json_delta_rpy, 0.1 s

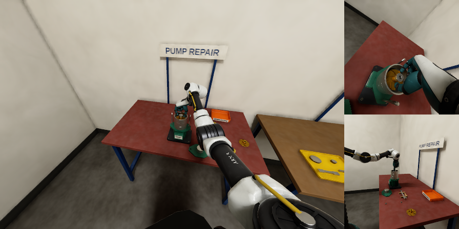R 647 -340 221, 0 -1 -100, 72 69 -1, 22, tips 15 21 124, 15 72 125, 6 44 70, -10 41 61, -21 40 55. Base. Camera 74 -37 733, 73 -30 -62, -38 -92 0

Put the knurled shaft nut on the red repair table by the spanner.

{"arm": {"position": {"x": 0.2, "y": 0.3, "z": 3.0}, "rotation": {"roll": 0.3, "pitch": -0.1, "yaw": -1.2}, "grip": 0.22, "ring": {"ring_x": 0.0, "ring_y": -0.1, "ring_z": 1.1}}}
